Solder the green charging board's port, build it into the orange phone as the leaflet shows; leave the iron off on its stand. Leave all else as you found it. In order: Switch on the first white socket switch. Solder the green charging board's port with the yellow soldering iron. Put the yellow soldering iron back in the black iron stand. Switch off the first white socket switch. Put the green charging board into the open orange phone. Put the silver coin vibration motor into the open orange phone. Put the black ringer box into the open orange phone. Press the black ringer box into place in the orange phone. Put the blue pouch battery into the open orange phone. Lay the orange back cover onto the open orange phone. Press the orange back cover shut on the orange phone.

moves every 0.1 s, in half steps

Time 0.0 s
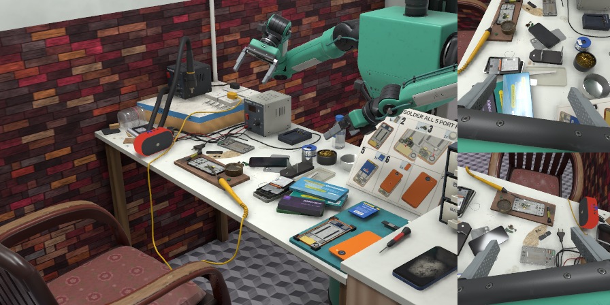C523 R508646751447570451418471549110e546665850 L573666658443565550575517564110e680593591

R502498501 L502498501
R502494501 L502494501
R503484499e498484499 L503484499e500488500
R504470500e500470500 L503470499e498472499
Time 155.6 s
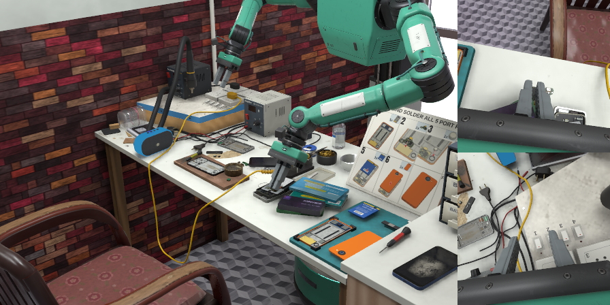C523 R479673814457586474449500586045e527598913 L524695626456582463436500577007e630614622

L559500419e559474491
L558500418500502500500
L558498418
L560498417
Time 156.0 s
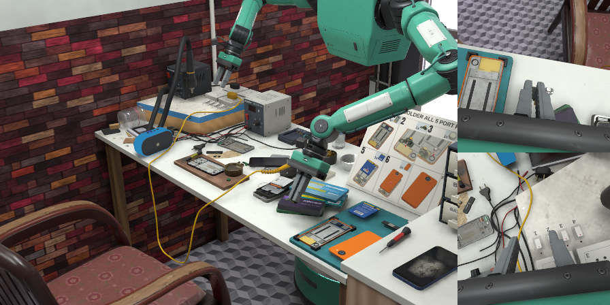C523 R479673814457586474449500586045e527598913 L536695607456582464437500578007e644608621

L559498419
L555506426
L548518438
L532536458e500502500
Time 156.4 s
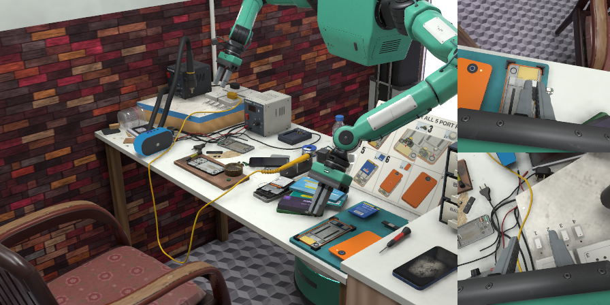C523 R479672814457586474449500586045e527598913 L548697591456582464437500578007e653606621

L517548480
L506544494
L504536500
L502518501
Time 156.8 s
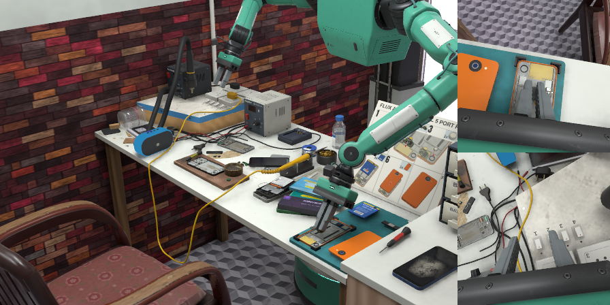C523 R478673813457586474449500586045e527598913 L550707588456582464437500578007e650609622

hold
hold
hold
hold
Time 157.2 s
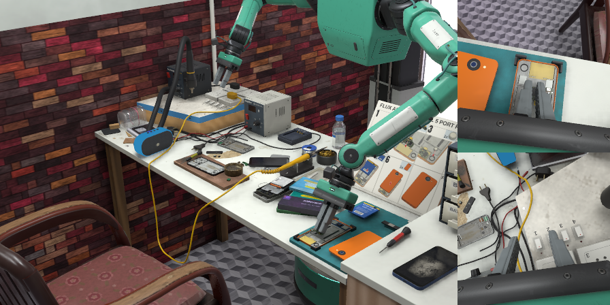C523 R479672814457586474449500586045e527598913 L550708588456582464437500577007e650609622

hold
hold
L501498503
hold
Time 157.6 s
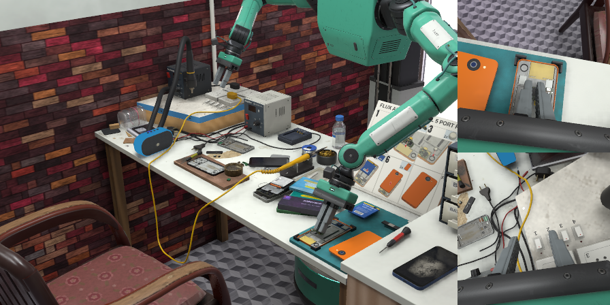C523 R479672814457586474449500586045e527598913 L550708588456582464437500577007e650609622

hold
hold
L491498492
L481500484
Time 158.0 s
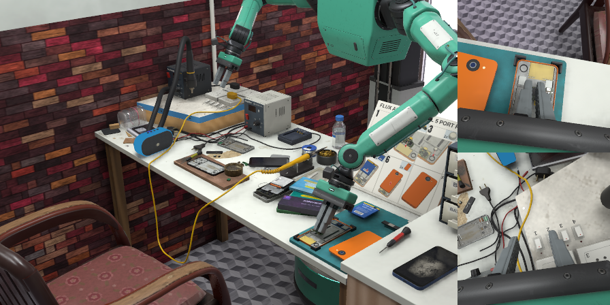C523 R479672814457586474449500586045e527598913 L549708587456582464437501578007e649609622

L470502476
L466502471
L475502479
L488506488499498502500
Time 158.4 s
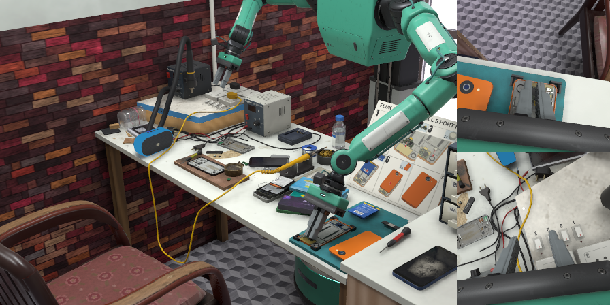C523 R478673813457586474449500586045e527598913 L543709582456582464437500577007e642612622

L498508496
L502506501
L502502501
hold
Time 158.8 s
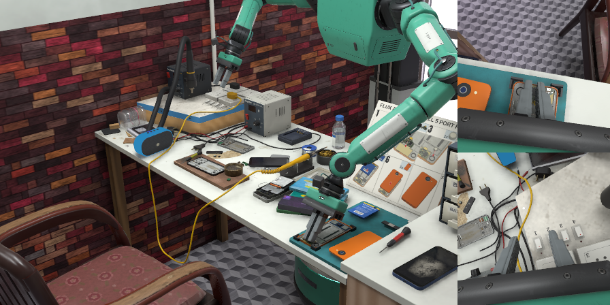C523 R479672814457586474449500586045e527598913 L542710581456582463436500577007e641613622

hold
hold
L502498501500500500510
L502498501500500500507
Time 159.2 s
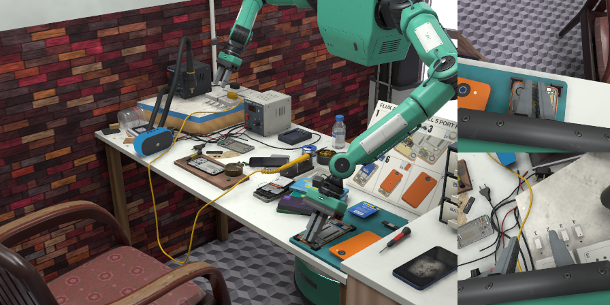C523 R479672814457586474449500586045e527598913 L542711581456582463436500577015e641613622

hold
hold
hold
hold
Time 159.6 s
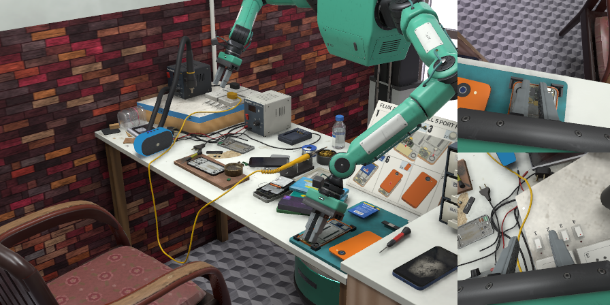C523 R479672814457586474449500586045e527598913 L542711581456582463436500577014e641613622

L502480501
L510466503e512476495
L544468512502500497500
L580478522506500494503
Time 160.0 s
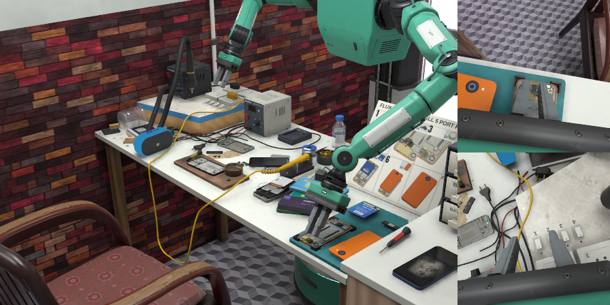C523 R478673814457586474449500586045e527598913 L546706582457583464436501577014e645608621

L600488526507500492500
L607494528507502492500
L607498528507502492500
L604500529507500492503
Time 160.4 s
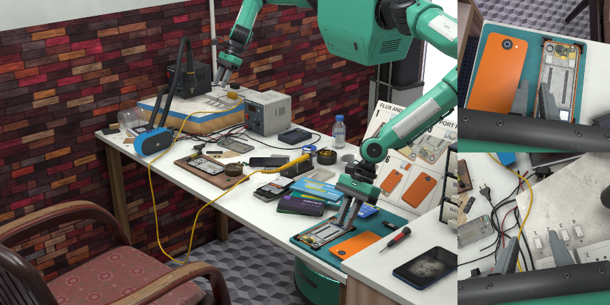C523 R479672814457586474449500586045e527598913 L569704588461586468437500577017e663601623

L604500529507500492500
L607498528507500492500
L607498528507500492500
L606498530507500492500
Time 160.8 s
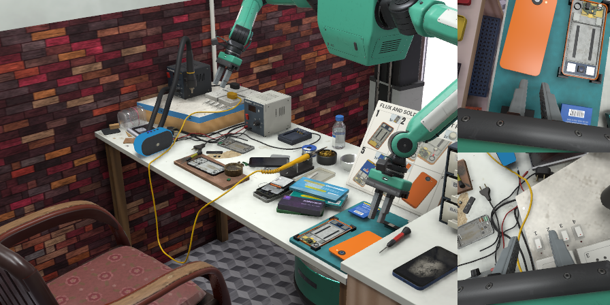C523 R479672814457586474449500586045e527598913 L592704594466590472437500577020e678593627

L602498528507500492500
L596500526507502492503e550470522
L568508519e532484517
L536514510503500499500
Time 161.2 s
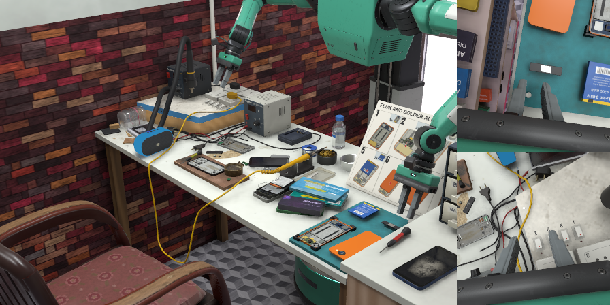C523 R479672814457586474449500586045e527598913 L612705599470592476437500578023e689587632

L514512504
L505504503
hold
hold
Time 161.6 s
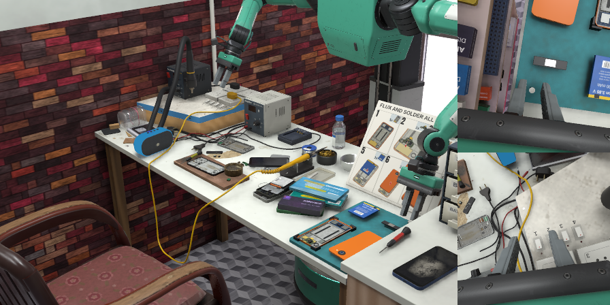C523 R478672813457586474449500586045e527598913 L614707599471593477437500578023e689587632

L502506501
L502512501
L500514500
L500512500
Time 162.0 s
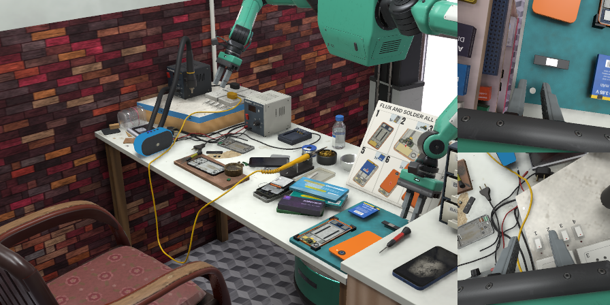C523 R479672813457586474449500586045e527598913 L614709599471593477437500578023e688588632

L501506503
hold
hold
L502498501
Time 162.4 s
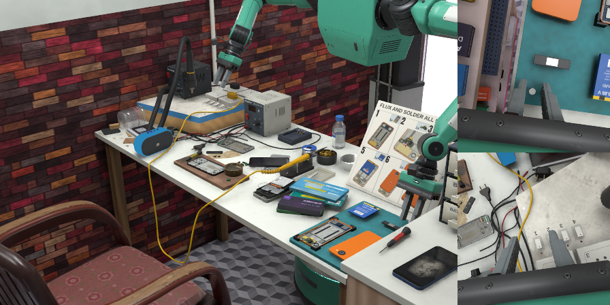C523 R479672814457586474449500586045e527598913 L614710600471593477437500578023e687588631

L502498501500500500497
hold
L502498501500500500497
hold
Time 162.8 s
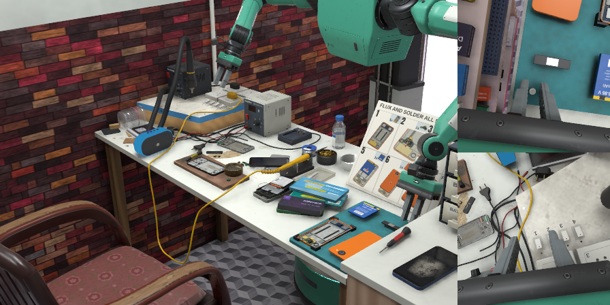C523 R479672814457586474449500586045e527598913 L614710600471593477437500578017e687588631

L502498501498500499497
hold
L499498502500500500497
hold
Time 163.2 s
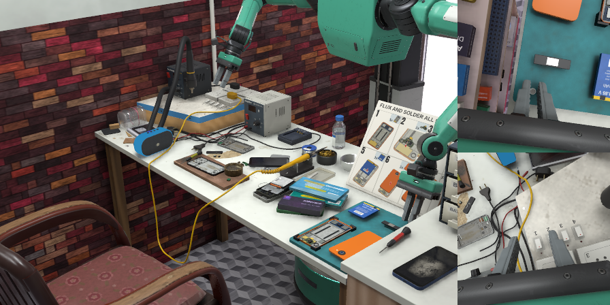C523 R479672814457586474449500586045e527598913 L614710600471593476437500578011e687588631

L502498501500500500497
hold
L502500501500500500497
hold
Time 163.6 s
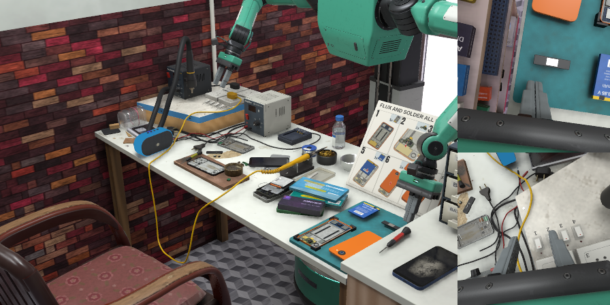C523 R479672814457586474449500586045e527598913 L614710600471593476437500578000e687588631

hold
hold
hold
hold
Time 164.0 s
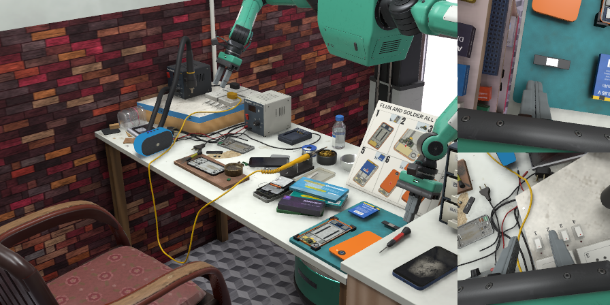C523 R479673814457586474449500586045e527598913 L614710600471593476437500578000e687588631

L502494501500500500507
L502488501500500500522
L500484500
L500484500
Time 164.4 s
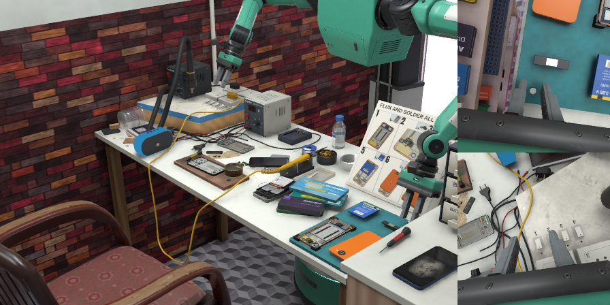C523 R479672813457586474449500586045e527598913 L614708599471593477437500578022e688587632

hold
L501496503
hold
hold
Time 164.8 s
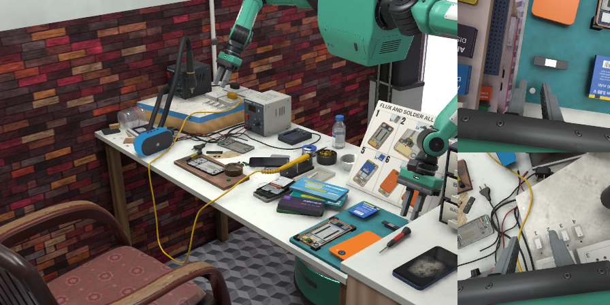C523 R479672814457586474449500586045e527598913 L614707599471593477437500578022e689587632

L501506503
L502514504
L501516503
L502512501
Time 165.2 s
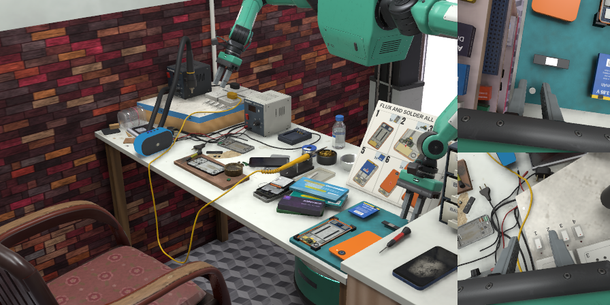C523 R479672814457586474449500586045e527598913 L614709600471593477437500578022e687588631

L502506501
L502500501
hold
L502498501500500500497
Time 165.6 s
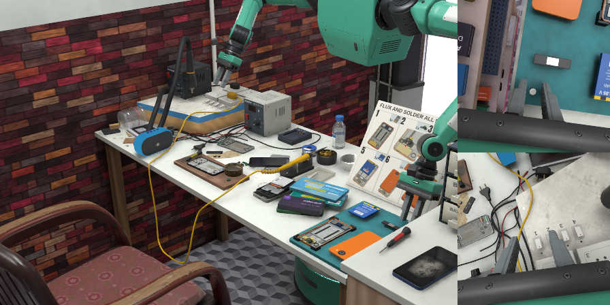C523 R479672813457586474449500586045e527598913 L614710600471593477437500578022e687589631

hold
L500498500500500500497
hold
L501498503500500500497
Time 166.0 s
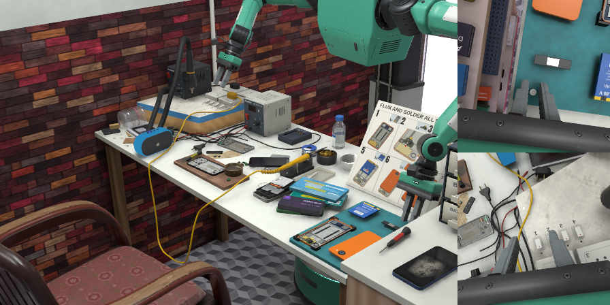C523 R479672814457586474449500586045e527598913 L614710599471593477437500578016e687589631

hold
L502498501499500502497
L502498501
L502498501500500500497
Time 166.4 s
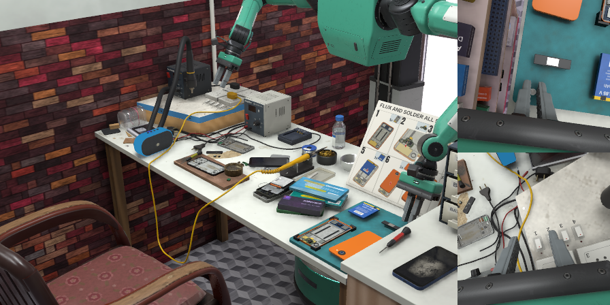C523 R479672814457586474449500586045e527598913 L614710600471593476437500578010e687589631

hold
hold
hold
L501482503
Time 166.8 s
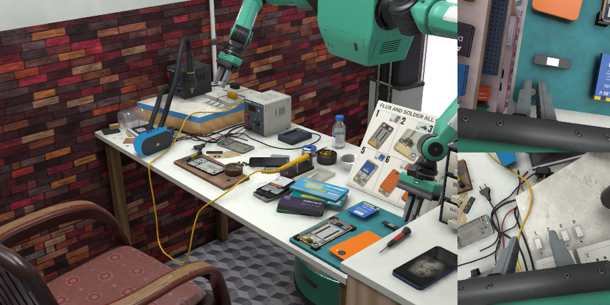C523 R479672814457586474449500586045e527598913 L614710600471593477437500578009e687589631

L493468500500498500500
L464470490500492500500
L431480483500486500500
L411490478500482500500
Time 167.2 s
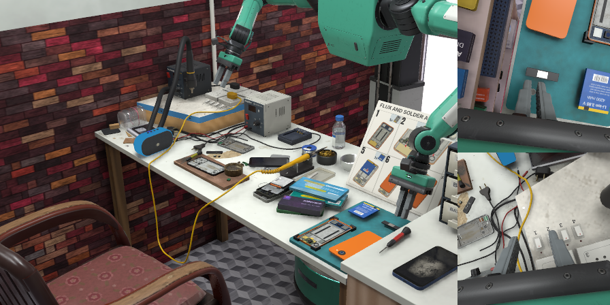C523 R479672814457586474449500586045e527598913 L606705598472593475433500574009e685590630

L406496475498482499500
L406498475498482499500
L406498475500480500500e425534474
L405498477499480502500e418532477
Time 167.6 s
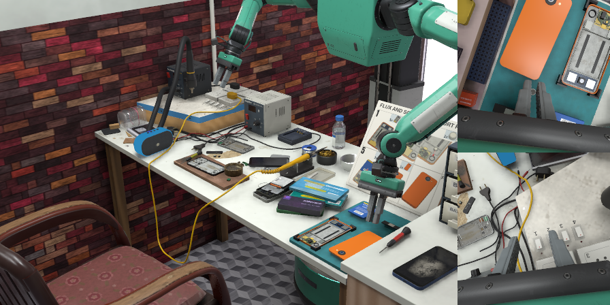C523 R479672813457586474449500586045e527598913 L584705592477593472423500563009e670598624

L405496477497480501500e412532481
L408500476498480499500
L406498475500482500500
L409498477500482500500
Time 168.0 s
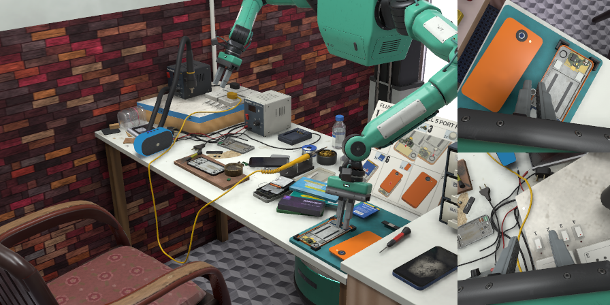C523 R479673813457586474449500586045e527598913 L563705586481593468414500551009e651605621

L417500479498482499500
L445510486497488501500
L475516495
L496510500
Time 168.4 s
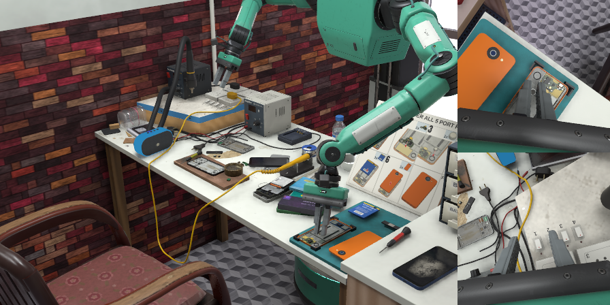C523 R478673814457586474449500586045e527598913 L550707582484593466410500543009e637610621

L501502503500500500500
hold
hold
L494502487
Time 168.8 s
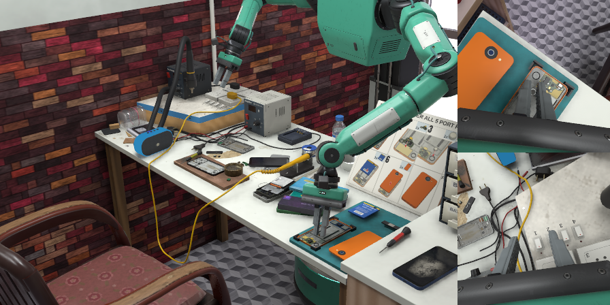C523 R479673814457586474449500586045e527598913 L550708583484593466410500543009e637611621

L487506474
L486508476500502500500
L490508482
L496508491
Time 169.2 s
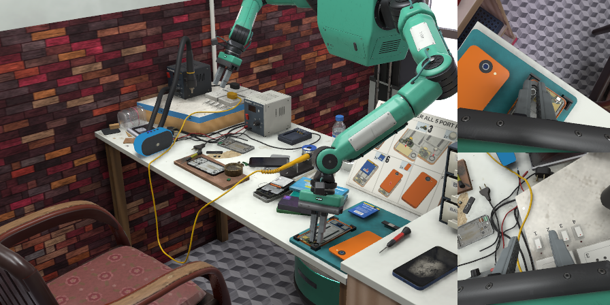C523 R478673814457586474449500586045e527598913 L547710577484593466410501544009e632613622

L498508499
L502504501
L502500501
hold
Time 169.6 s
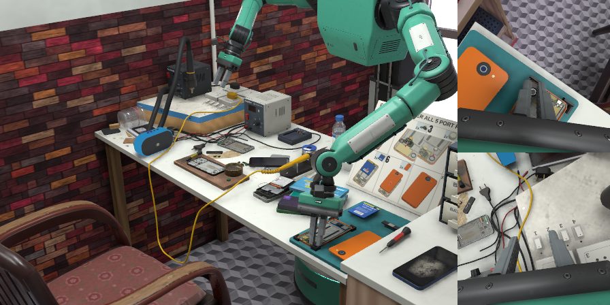C523 R479672814457586474449500586045e527598913 L547711577484593466410501544009e631613622

hold
L502498501500500500506
hold
hold
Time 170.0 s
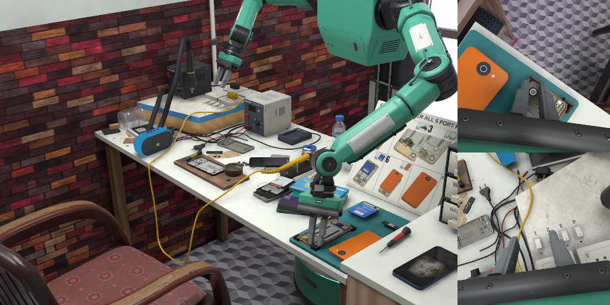C523 R479673814457586474449500586045e527598913 L547711577484593466410501544015e631613622

hold
hold
hold
L502482501
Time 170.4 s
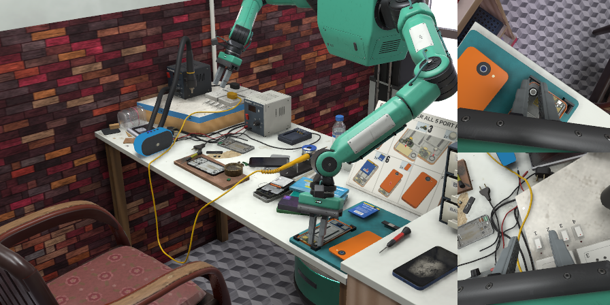C523 R479673814457586474449500586045e527598913 L547711577484593466410501544015e631613622

L508466502499502502510
L539466513498510503500e547472491
L573476526496516502511e583464493
L593486531495520504500e594468497
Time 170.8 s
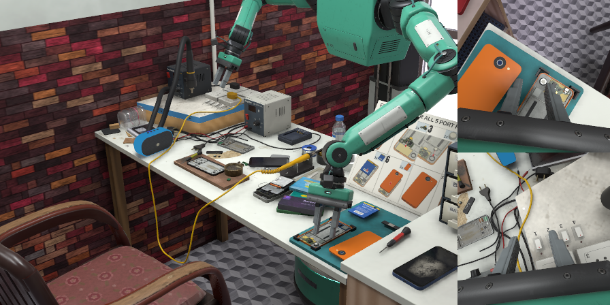C523 R478673813457586474449500586045e527598913 L555705580481592466413500550036e643608621

L598494534495522504511
L597498536497522505500
L597500536497522505511
L595498535494524506500
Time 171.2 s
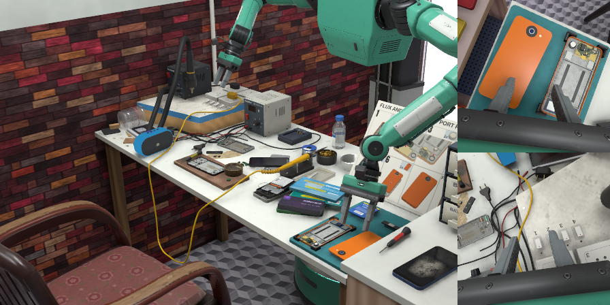C523 R479672814457586474449500586045e527598913 L576705587472590466423499563058e665600623

L595496535494524506510
L595496535495522504500
L587498533495520504500
L560508524498514503500
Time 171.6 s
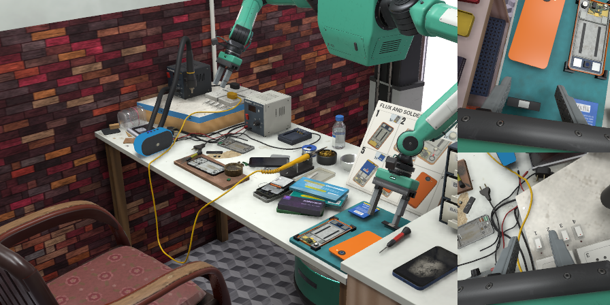C523 R479672814457586474449500586045e527598913 L596704595463587468435500576068e682592629

L533516515499508502500
L513512505
L503504502500500500503
hold
